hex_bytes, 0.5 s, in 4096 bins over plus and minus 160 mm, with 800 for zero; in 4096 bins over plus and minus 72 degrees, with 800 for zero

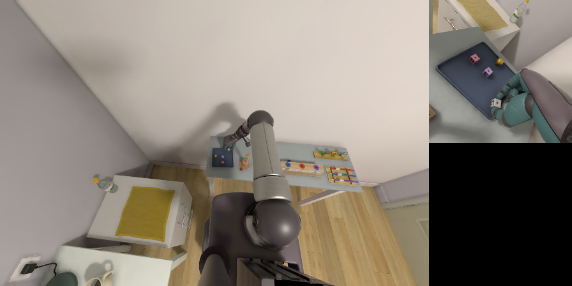R 104 973 541, 0 100 -2, -98 0 -20, 9, tips 15 30 124, 15 63 126, 6 44 74, -10 40 66, -22 39 60. Base. Head 5 59. Camera 997, 0 85 52, 100 0 0

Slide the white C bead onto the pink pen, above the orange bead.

7FD80A7FD8037F77E3FFF80E8A97C681A7507B98018007D88008007D980A8007E5800800800800800
